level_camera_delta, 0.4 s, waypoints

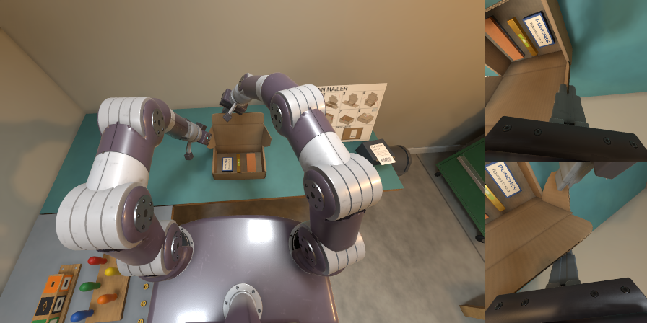R -74 583 584, -44 83 35, -86 -51 11, 0. L -156 671 508, 21 86 47, -90 -2 43, 2. Base. Head -2 60. Camera 1625, 0 86 50, 100 0 0

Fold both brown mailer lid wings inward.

R501495486500500500501 L500499500500500500498 B500500500 E500499
